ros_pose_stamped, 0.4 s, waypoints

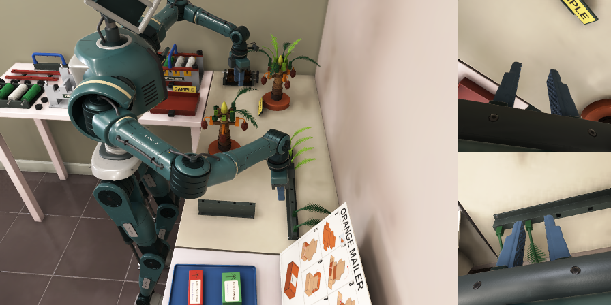R 543 -197 974, 16 -1 -99, 2 100 -1, 26. L 379 414 1011, 0 1 -100, 45 -89 -1, 35. Base. Camera 429 -978 1823, -5 75 -66, 100 7 0
right_pose: {position: {x: 0.5426, y: -0.1975, z: 0.9737}, orientation: {x: 0.009, y: 0.997, z: -0.003, w: 0.080}}
right_gripper: {position: 0.0259}
left_pose: {position: {x: 0.3788, y: 0.4144, z: 1.0108}, orientation: {x: -0.973, y: -0.232, z: 0.000, w: 0.004}}
left_gripper: {position: 0.0348}
base: {forward: 0.0000, left: 0.0000, turn_left: 0.000}

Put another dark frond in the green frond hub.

right_pose: {position: {x: 0.5901, y: -0.2190, z: 0.9276}, orientation: {x: 0.008, y: 0.996, z: -0.004, w: 0.084}}
left_pose: {position: {x: 0.3789, y: 0.4145, z: 1.0107}, orientation: {x: -0.973, y: -0.232, z: 0.000, w: 0.004}}
base: {forward: 0.0000, left: -0.0002, turn_left: 0.000}
